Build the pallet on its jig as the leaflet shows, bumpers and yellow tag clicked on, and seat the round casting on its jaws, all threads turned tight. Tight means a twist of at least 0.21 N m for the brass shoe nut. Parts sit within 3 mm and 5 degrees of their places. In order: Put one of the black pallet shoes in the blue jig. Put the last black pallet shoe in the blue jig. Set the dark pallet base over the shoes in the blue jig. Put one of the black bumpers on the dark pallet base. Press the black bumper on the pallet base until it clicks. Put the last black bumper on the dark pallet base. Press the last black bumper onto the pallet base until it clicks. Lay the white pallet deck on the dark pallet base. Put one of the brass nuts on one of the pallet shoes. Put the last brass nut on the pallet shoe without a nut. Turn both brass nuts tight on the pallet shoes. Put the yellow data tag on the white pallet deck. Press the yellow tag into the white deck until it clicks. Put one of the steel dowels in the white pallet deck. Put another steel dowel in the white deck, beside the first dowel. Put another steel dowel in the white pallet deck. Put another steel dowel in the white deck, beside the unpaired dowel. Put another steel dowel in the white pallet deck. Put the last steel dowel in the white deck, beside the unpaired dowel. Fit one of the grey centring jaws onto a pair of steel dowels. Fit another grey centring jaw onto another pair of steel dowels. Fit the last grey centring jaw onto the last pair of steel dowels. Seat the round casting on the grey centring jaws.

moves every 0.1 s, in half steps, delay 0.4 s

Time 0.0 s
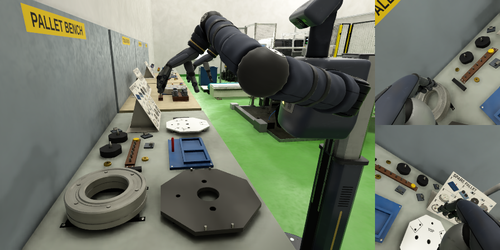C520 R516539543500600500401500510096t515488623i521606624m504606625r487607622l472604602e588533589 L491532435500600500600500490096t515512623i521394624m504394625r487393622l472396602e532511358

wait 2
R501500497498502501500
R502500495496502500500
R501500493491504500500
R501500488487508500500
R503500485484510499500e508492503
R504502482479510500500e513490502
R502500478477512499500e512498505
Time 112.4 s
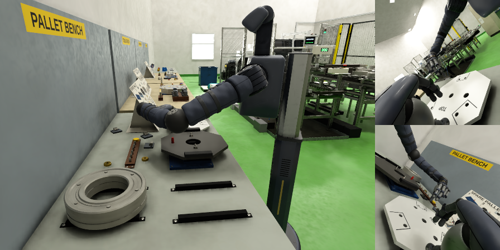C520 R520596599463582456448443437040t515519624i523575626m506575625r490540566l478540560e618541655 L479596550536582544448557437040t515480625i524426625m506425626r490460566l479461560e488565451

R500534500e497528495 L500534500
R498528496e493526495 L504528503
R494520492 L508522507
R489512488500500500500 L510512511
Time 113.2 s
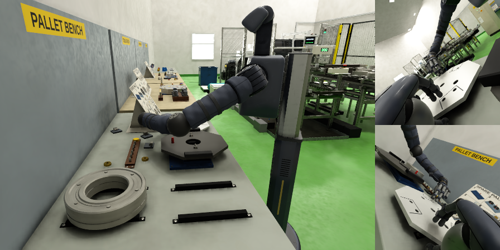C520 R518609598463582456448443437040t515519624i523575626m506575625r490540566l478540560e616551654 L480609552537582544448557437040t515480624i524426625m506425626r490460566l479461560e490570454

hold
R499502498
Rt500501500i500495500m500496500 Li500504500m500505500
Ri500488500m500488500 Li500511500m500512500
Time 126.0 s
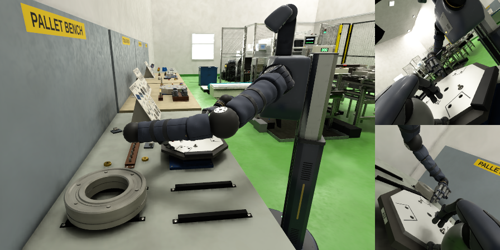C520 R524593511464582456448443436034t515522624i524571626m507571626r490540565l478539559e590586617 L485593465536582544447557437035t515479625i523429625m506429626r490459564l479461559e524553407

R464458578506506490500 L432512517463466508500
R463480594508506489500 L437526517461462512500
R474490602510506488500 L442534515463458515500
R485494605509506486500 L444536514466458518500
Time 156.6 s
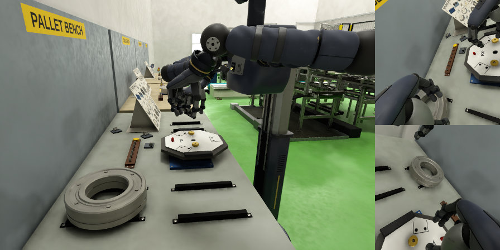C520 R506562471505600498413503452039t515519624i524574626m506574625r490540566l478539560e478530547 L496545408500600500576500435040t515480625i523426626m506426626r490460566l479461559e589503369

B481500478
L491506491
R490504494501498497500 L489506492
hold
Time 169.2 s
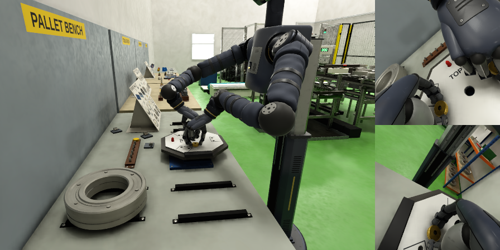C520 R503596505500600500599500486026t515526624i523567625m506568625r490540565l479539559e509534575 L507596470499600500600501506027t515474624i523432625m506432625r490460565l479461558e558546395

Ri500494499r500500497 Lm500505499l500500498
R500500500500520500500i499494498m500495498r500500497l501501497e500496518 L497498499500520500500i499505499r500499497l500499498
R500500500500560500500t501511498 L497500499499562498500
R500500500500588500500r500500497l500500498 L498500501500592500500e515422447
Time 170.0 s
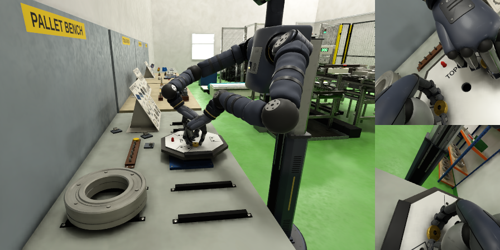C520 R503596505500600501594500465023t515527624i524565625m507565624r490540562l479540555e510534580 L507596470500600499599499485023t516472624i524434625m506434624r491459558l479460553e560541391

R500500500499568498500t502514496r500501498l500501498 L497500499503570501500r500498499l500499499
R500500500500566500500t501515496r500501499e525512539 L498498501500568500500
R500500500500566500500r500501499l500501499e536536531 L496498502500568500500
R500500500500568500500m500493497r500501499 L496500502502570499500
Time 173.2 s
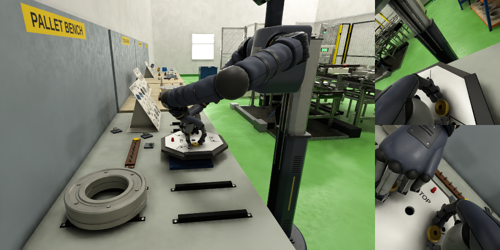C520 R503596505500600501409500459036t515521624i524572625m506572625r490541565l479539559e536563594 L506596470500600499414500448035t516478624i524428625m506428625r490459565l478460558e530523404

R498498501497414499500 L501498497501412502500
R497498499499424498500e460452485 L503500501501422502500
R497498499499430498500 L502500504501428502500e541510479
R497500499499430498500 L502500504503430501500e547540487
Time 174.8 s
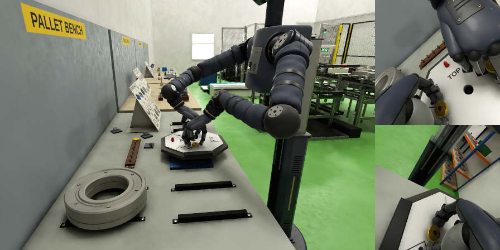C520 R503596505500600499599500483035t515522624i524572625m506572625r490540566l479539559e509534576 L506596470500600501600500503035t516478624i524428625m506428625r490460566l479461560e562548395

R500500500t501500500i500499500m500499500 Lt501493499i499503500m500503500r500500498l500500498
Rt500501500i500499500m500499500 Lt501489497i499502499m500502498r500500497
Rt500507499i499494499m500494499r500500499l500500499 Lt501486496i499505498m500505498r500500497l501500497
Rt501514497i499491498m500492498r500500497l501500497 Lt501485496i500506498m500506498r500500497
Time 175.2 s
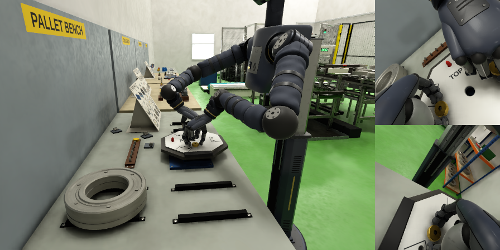C520 R503596505500600500599500485031t515524624i524569625m506570625r490540566l479539559e509534574 L506596470499600500600501506032t515476624i524430625m506430625r490460566l479461560e561549396

Rt501516496i499491498m500492497 Li500505499r500500497l501499497
Rr500500497 Lt501487497r500500497
R500500500500530500500r500500497l501501497 L498498501500532500500r500500497l500500498
R500500500500574500500 L498500501500576500500r500500497l500500498
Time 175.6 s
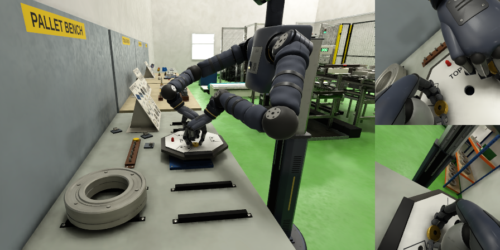C520 R503596505500600500599500485025t515526624i524566625m506567625r490540566l479539559e509534575 L507596470500600500600500506024t515473623i523433625m506433624r490460564l479461557e561549396

R500500500500592500500t502515496m499493498r500500497e522514585 L498500501500596500500m500504499l500500498
R501500502498592501500r500501497l500500498 L498500501500596500500
R498500501498586501500 L498500501502590499500r500499498l500499498e486432473
R498500501497578499500 L498500501502580499500
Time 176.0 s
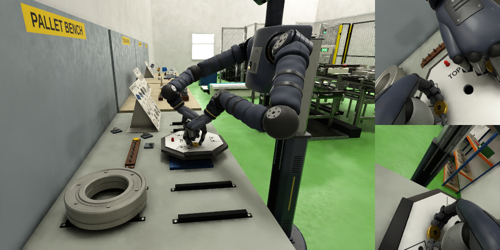C520 R503596505500600500597501476023t515527624i524565625m507565625r490540562l479539556e509534577 L507596470500600500600500496023t515472624i524434624m506434624r490460560l479460554e562547394

R500500500497570499500r500501498l500501498 L498500501502574499500
R501500502500568500500 L498500501502572499500r499498499l500499499
R500500500500570500500e530522536 L498500501503572501500
R500500500500570500500r500501499l500501499e541542526 L498500501500572500500
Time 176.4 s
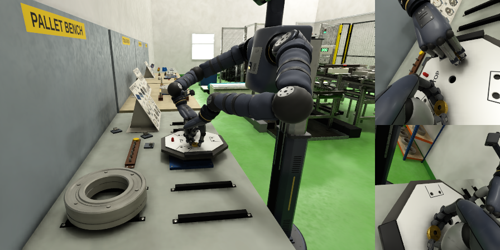C520 R503596505499600501560501420023t515527624i524565625m506565625r490540559l479540553e515537594 L507596470500600499574499432023t515472624i524434624m506434624r490460558l479460552e562532385

R501500502500576500500 L498498501500578500500
R500502500500584500500 L499500503502586499500
R500500500500590500500r499501499 L499500503502594499500t500486496i499507498m500506498r500499500e439510543
R500500500500596500500 L499498503500600500500
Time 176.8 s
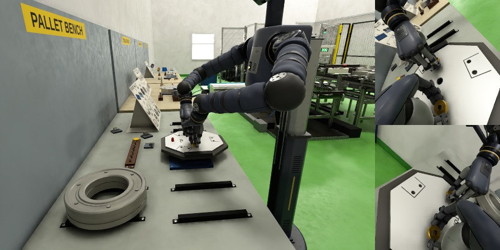C520 R503596505500600500511500401022t515527624i524565625m506565625r490541557l479541551e520539604 L507596470500600499527499404023t516472624i524434625m506434624r490458556l478458551e556526385

R500500500500600500500 L501500502499604498500
R500500500501604502500 L501500502499606498500e429502571
R500500500503604501500 L501498502499608498500
R500500500502604499500 L501498502497608499500e436486572
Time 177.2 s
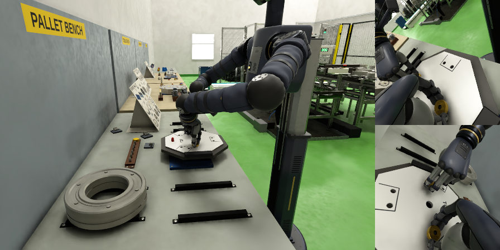C520 R503596505500600500451500413022t514527624i524565625m506565625r490542556l478542551e529550606 L506596470499600500465500406023t516472624i524434625m506434624r490458556l478458551e545527392

R500500500502592499500 L501498502497594499500
R500500500503552501500 L500498500499554498500t498486496i499506499
L500498500500518500500
hold
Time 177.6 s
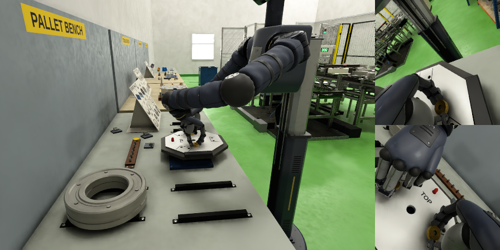C520 R503596505500600499404500471022t515527624i524565625m506565625r490543556l478542551e537565592 L506596470500600501408500460023t517472624i524434624m506434624r490457556l478458551e530528406

hold
R500500500502502499500t502510498i499495499m500496499 Lt499491498i499504499m500504499
Rt501502500i500499500m500499500 Lt500498500i500501500m500501500
Rt500499500i500501500m500501500 Lt500501500i500499500m500499500
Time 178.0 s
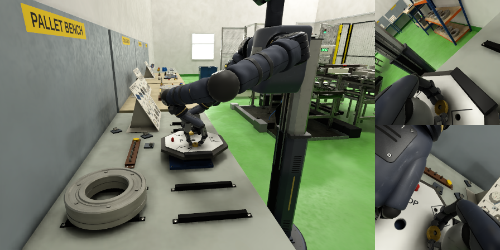C520 R503596505499600499401499513022t514527624i524564625m506565625r490543556l478542551e541571579 L506596470500600501400500503023t516472624i524434625m506434624r490457556l478458551e524526414

Rt500498500i500503500m500502500 Lt500502500i500497500m500498500
Rt500497500i500504500m500504500 Lt500503500i500496500m500496500
Rt500495500i500507500m500506500r500500501l500500501 Lt500503500
Rt501496500i500505500r500500503l500499503 Lt500503500r500501502l500501501
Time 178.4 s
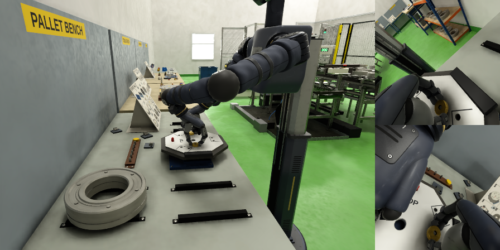C520 R503596505499600500401499514023t514526624i524565626m506565625r490543556l478542551e541571579 L506596470500600500400500503024t516472624i523433625m506434625r490457556l478458551e524526414

Rt501498500r500499504l501497504 Li500499500m500498500r500503503l500501503
Rt501500500r500498507l500499504 Lt499502500i500499500r500501503l501502506
Rr500499504l500499502 Lr500501506
R500500500500494500500r500501504l500500502 L500500500500496500500i500499500l500501502
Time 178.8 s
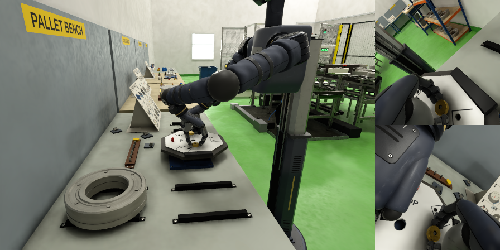C520 R503596505499600500401499514031t514523624i524569626m506569626r490543556l478542551e541571578 L506596470500600500400500503031t516475624i524430625m506430625r490457556l478458551e524526414

R502500499500480500500r500500502 L500502500500480500500t500501500r500501504l500500502e504496491
R502500499500460500500r500500502l501500502 L500502500500460500500r500501503
R500500500500432500500 L500500500500432500500r500500502
R500500500500412500500r500499501l501500502e474452588 L502500499500408500500r500500502l501500502
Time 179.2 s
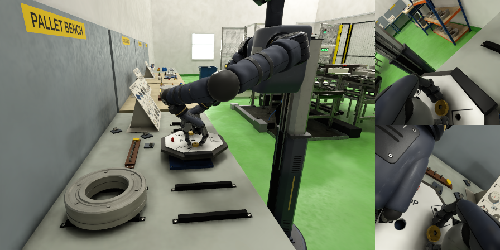C520 R503596505500600500401500514036t515521624i524572626m506572625r490541562l478540555e541571578 L506596470500600500400500503035t515478624i524428625m506428625r490459560l479460556e524526414

R501500502500404500500r500499501 L502500499500400500500
R501498502499402498500l500500502 L500500500500400500500e562496433
R501498502499400498500r500500501 L500500500503398501500l500500501
R500498500499402498500 L500498500503400501500
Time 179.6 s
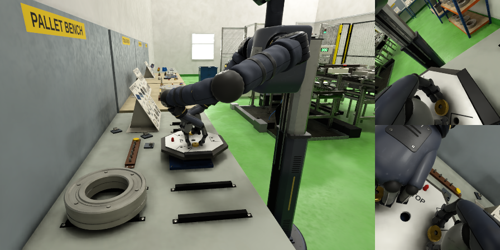C520 R503596505500600501402500483036t515521624i524572626m506572626r490541565l478539557e539567587 L506596470500600500404500472036t515478624i524428625m506428625r490460565l478461558e527526409

R498498501497408499500 L502498499501404502500
R498498501497412499500 L502500499501408502500e555482458
R498498501499418498500e456446489 L502500499501414502500
R497498499499424498500 L501500502501422502500e543500475
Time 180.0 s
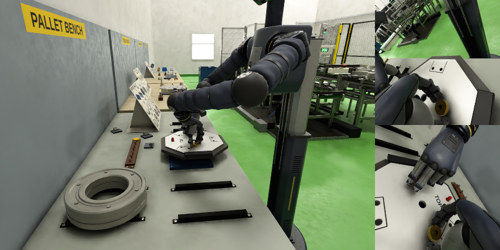C520 R503596505499600501439501421036t515521624i524572626m506572626r490540566l478539559e531553603 L506596470500600499450499413036t515478624i524428625m506428625r490460566l479461559e541526395

R497500499499426498500 L502500504503426501500e549532486
R500500500499424498500 L502500504503424501500e556558495
R502498499499424498500 L502500499500422500500e553570506
R499498498500420500500 L502498499498416501500
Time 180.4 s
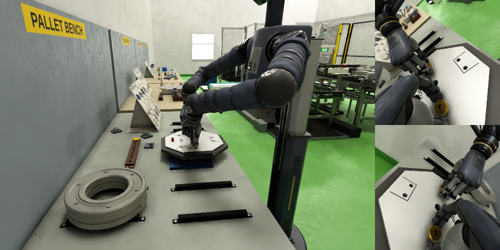C520 R503596505499600501501501400036t515521624i524572626m506572625r490540566l478539559e522540605 L506596470500600499518499402036t515478624i524428625m506428625r490460566l479461560e553523386

R500500500500412500500 L500500500498408501500
R500500500500406500500 L496500502501402502500
R500502500501404502500e473480410 L498500501501400502500
R500500500503428501500 L500498500498424501500
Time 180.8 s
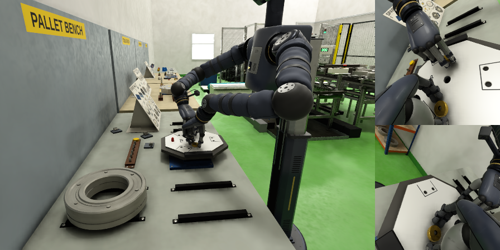C520 R503596505500600500555500417036t515521624i524572626m506572626r490540566l478539559e516537596 L507596470501600500568500427036t515478624i524428625m506428625r490460566l479461560e563534385

R498498501502468499500 L501500502497466499500
L501502502497492499500
Rt500501500i500498500m500499500 L501500502
R500500500501500502500t500510500i500494500m500490500 Lt500492500i500509500m500509500
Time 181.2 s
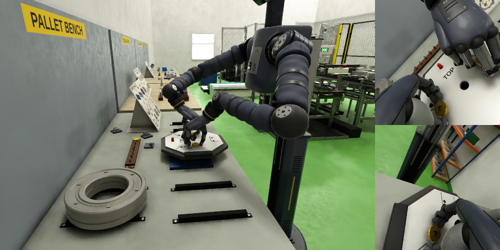C520 R503596505500600499596500471036t515521624i524572626m506572626r490540566l478539559e510535579 L506596470500600501600500491036t515478624i524428625m506428625r490460566l479461560e566549394

Rt500511500m500489500 Lt500498500i500501500m500501500
Rt500505500i500494500m500494500 Lt500493499i500503499m500503499r500500498l500500499
Rt500499499i500494499m500500499 Lt500502500i500505500m500505500r500500499l501500500
Rt500506498i499497499m500496498r500500499 Li500504500m500504500r500500501
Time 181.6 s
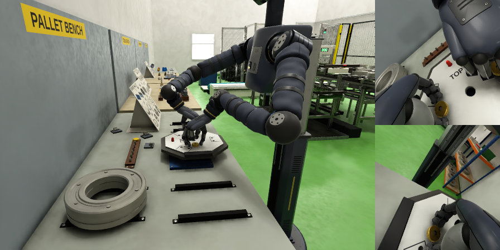C520 R503596505500600500599500485036t515521624i524572626m506572625r490540566l478539559e509534575 L506596470500600500600500506036t515478624i524428625m506428625r490460566l479461560e565554398

R500502500t501514497i499496499m500493498r500500497l501500498 Li500503501m500504501r500500501l500500501
Rt501515497m500493498 Lt500498500i500501500m500501500
Rt501513497i499496499r500500497l501500497 Lt501491499i499503499m500503499r500500498l500500499
Ri499495498m500493497r500500497 Lt501486497i499506498m500505497r500500497l501500497
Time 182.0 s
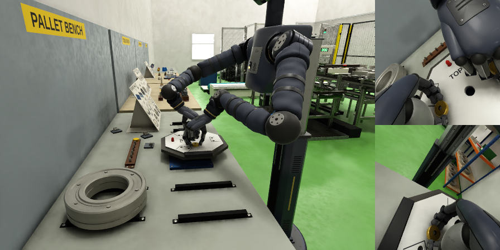C520 R503596505500600500599500485025t515525625i524566626m506566626r490540566l478539559e509534575 L506596470500600500600500506027t515475624i524433625m506433625r490460565l479461559e565554398

Rl501500498 Lt501489498i499505499m500505498
R500500500500526500500i499495499r500500497l500500498 L500500500500528500500t501489498i499506499m500506498r500500497l501500497
R500500500500568500500l500500498 L500500500500572500500r500500497
R501500502500592500500e522514585 L500500500500594500500t500488497i499506498l500500498
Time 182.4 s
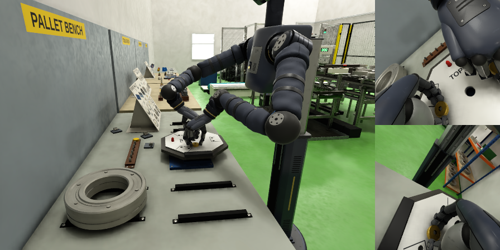C520 R503596505500600500599500485023t515527624i524566626m506565626r490540563l479539557e509534574 L506596470500600500600500506025t515476624i524436625m506435625r490460566l478461560e565554398

R501500502498594501500r500501497l500501498 L503500501500596500500t500486497i499507498m500506498r500500497l500500498
R500500500498588501500t501515496i499495498m500492497l500501498 L502500499502592499500t499484496i499508498m500507498l500500498
R500500500497582499500t502517496i499494498l500501498 L500500500502586499500t500485496m500508497r500499497l500499498e466430479
R500500500500578500500t502516496r500501498l500501498 L500500500502580499500l500499498e450428490
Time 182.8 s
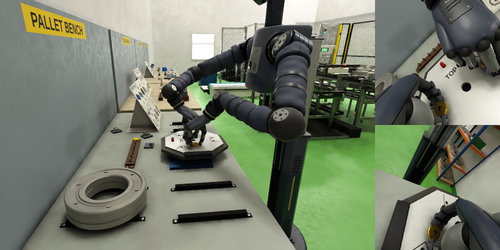C520 R503596505499600501593501462023t515527624i524565625m506565625r490540560l479540555e511535581 L506596470500600500598500480023t516474624i523436626m506436625r490460562l479461556e566548392

R503500501500574500500t502512497i499496499m500494498 L499500498500576500500r500499498l500499498e451444501
R502500499497572499500m500493498r500501499l500501499e537530537 L499500498500574500500
R502500499498572501500t502513497i499495499r500502499e545548526 L499500498500574500500t499485496i499508497r499499499l500499499
R502500499500578500500t502516496i499494499m499492497 L499500498502580499500
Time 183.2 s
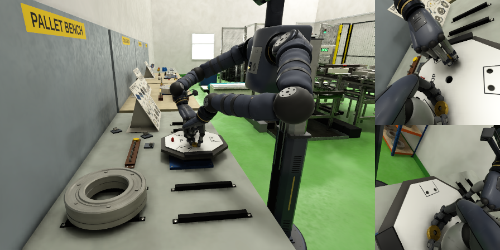C520 R503596505500600500549500413023t515527624i524565625m506565625r490541558l478541552e516538597 L507596470500600499563499422023t515474624i523436626m506436625r490460559l479460554e562532385

R502502499502584499500t502517495i499493498m499491496 L499500498501588497500
R500502500500590500500 L499500498499594498500r500499499
R500500500500598500500 L499500498500600500500
R500500500500602500500 L499500498500606500500e428504565
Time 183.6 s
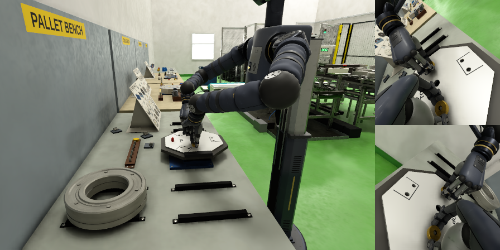C520 R503596505499600500495500400023t515527624i524565625m506565626r490542556l478542551e524543605 L506596470499600499511499401023t516474624i524436626m506436625r490459557l478459552e553525386

R499500498503604501500 L497500499498608501500
R499500498503604501500 L497500499497606499500
R499500498503604501500 L497500499497606499500e438484571
R500500500502586499500t502509498i499496499m500495498 L497498499497586499500t499492498i499505499m500504499
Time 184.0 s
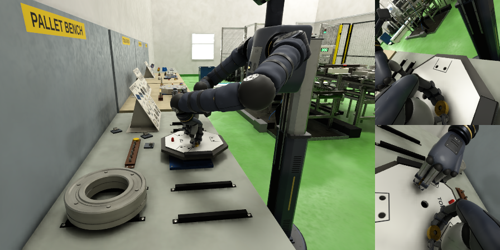C520 R503596505500600500433500425022t514528624i524565625m505565625r490543556l478542551e532555603 L507596470500600500444500417023t516473624i524436625m506436625r490458556l478459551e541528396

R500500500502544499500t500501500i500499500m500499500 L498498501497544499500t500499500i500501500m500501500
Rt500499500i500502500m500501500 L498500501498514501500t500502500i500499500m500499500
R500500500503502501500t500498500i500503500m500503500 Lt500503500i500498500m500498500
Rt500497500i500504500m500504500 Lt500504500i500497500m500497500
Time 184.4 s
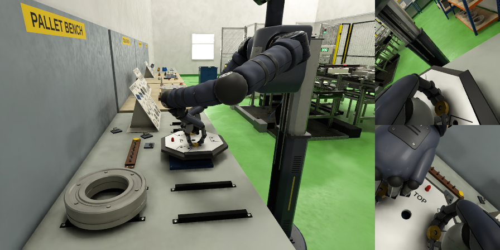C520 R503596505500600499400500494022t514527624i524565625m505565625r490543556l478542551e540569585 L507596470500600501401500483023t516473624i524436625m506436625r490458556l478459551e527526410

Rt501495500i500505500m500506500r500499502l500499501 Lt500505500i500494500m500494500r500501502l500500501
R500500500t501496500r500498504l500498504 Lt499503500m500494499r500500504
Rt501498500r500497505l501497504 L500500500t499501500r500501503l501502505
Rm501501500r500498506l501499505 Lm500499500r500501506l500501503
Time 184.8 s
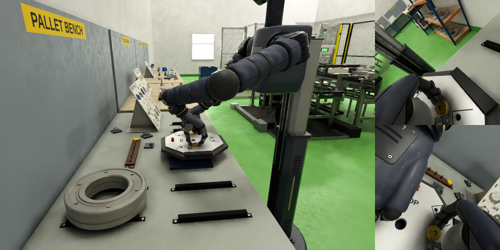C520 R503596505499600500401499513026t514525624i524567625m505567626r490543556l478542551e541571579 L507596470500600501400500503027t516475624i524433626m506434626r490458556l478459551e524526414

Rr500500504 Ll501503504
R501500502500492500500r500500504l500500503 L500500500500492500500r500501504l501502503
R500500500500478500500 L500500500500478500500r500500502l501501503
R500502500500456500500r500500502l500500502e484480547 L500500500500454500500r500500502
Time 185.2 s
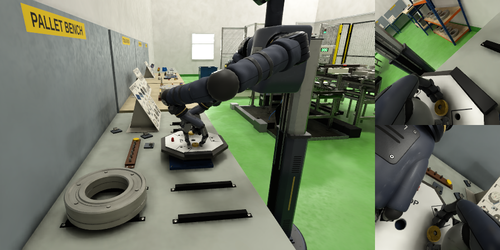C520 R503596505499600500401499514036t515521624i524572625m506572626r490541559l478540554e541571578 L506596470500600500400500503037t516479624i524428626m506428625r490458559l478459553e524526414

R500502500502428499500r500500502 L502500499500426500500
R501500502501408497500 L502500499500406500500l500499501e547500439
R503500501499402498500 L500500500501400502500
R503500501497402499500 L500500500501398502500
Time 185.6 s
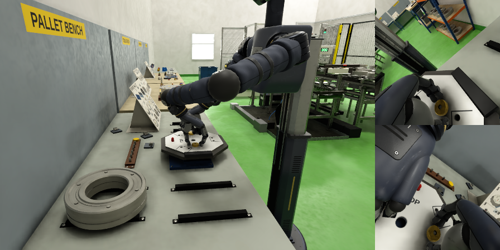C520 R503596505499600500400499506036t515521624i524572625m506573626r490540564l478539558e541570581 L506596470500600500400500495037t515479624i524427626m506428626r490460564l479462558e525526413

R503498501497400499500 L502500499503398501500e569492434
R500500500499402498500 L500498500503400501500
R498500501499408498500 L500498500503404501500
R498498501497412499500 L500500500501408502500
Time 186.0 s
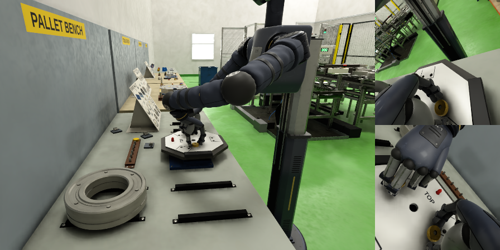C520 R503597505500600501416500446036t515521624i524572625m506572625r490540566l478539559e535561597 L506596470500600499423499436036t515479624i524427626m506428626r490460566l479461559e534526401

R498498501497418499500e455446487 L502500499500416500500e550500471
R498500501499422498500 L503498501503422501500e555526480
R500500500499422498500 L502500504501422502500e558548490
R501498497499422498500 L501500502501420502500e558566503
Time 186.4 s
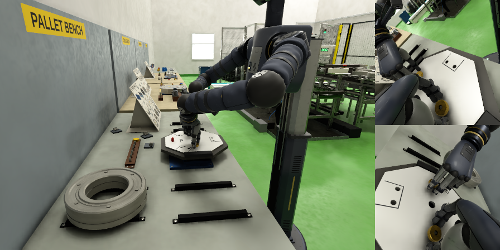C520 R503596505499600501474501404036t515521624i524572625m506572625r490540566l478539559e526546606 L506596470500600499489499401036t515479624i524427626m506428626r490460566l479461559e548525389

R499500498500420500500 L500500500501418502500e551570512
R500500500500414500500 L500500500498412501500
R500500500502410499500 L498498501498404501500
R498500501502406499500 L498498501499400503500
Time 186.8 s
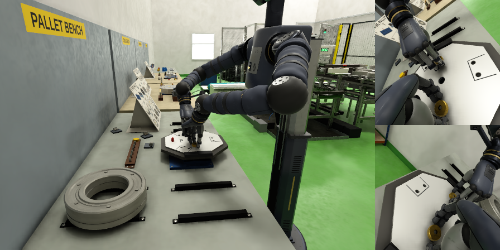C520 R503596505499600500534500406036t515521624i524572625m506573626r490540566l478539559e518538601 L507596470501600499549499413036t515479624i524427626m506428626r490460566l479461559e560529385

R500500500500410500500 L498500501499406503500
R500498500501444502500 L500500500498440501500
R500500500503480501500
hold
